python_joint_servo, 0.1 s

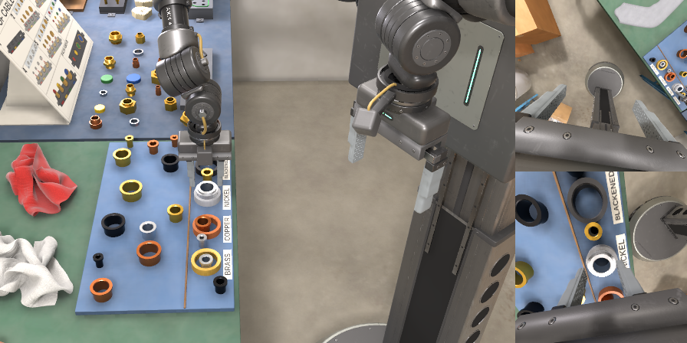R joints 75 62 -120 123 -56 -28 -92, 316 -386 66, 0 -1 -100, -83 55 -1, 49. L joints 133 23 -96 131 -70 36 -158, 363 136 465, 0 0 -100, 0 -100 0, 110. Torso joints 905. Camera 895 547 1020, -47 -60 -65, -80 60 2
right.servo_j([1.315, 1.077, -2.094, 2.150, -0.973, -0.496, -1.601])
right.gripper.move(0.049)
left.servo_j([2.315, 0.410, -1.684, 2.294, -1.226, 0.629, -2.753])
left.gripper.move(0.110)
torso.move(0.905)

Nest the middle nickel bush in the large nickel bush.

right.servo_j([1.362, 1.031, -2.092, 2.097, -0.994, -0.433, -1.586])
left.servo_j([2.314, 0.410, -1.686, 2.291, -1.228, 0.628, -2.758])
